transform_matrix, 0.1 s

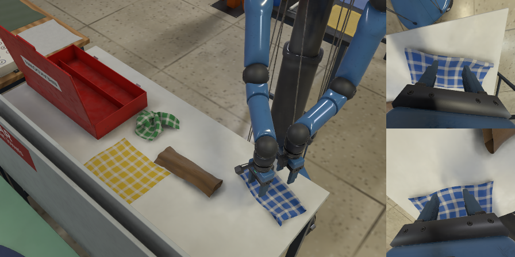R 561 -45 72, 0 0 -100, -70 -72 0, 58. L 468 46 73, 0 0 -100, 71 71 0, 58. Base. Camera 1490 -24 1305, -66 -20 -72, -31 95 3
right matrix: 0.717 -0.697 -0.002 0.561 -0.697 -0.717 -0.004 -0.045 0.002 0.004 -1.000 0.072; gripper: 0.058
left matrix: -0.708 0.706 0.003 0.468 0.706 0.708 -0.003 0.046 -0.004 0.000 -1.000 0.073; gripper: 0.058
base: 0.000 0.000 0.000

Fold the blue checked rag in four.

right matrix: 0.723 -0.691 -0.002 0.563 -0.691 -0.723 -0.004 -0.045 0.001 0.004 -1.000 0.071
left matrix: -0.721 0.693 0.003 0.469 0.693 0.721 -0.003 0.045 -0.004 0.000 -1.000 0.068
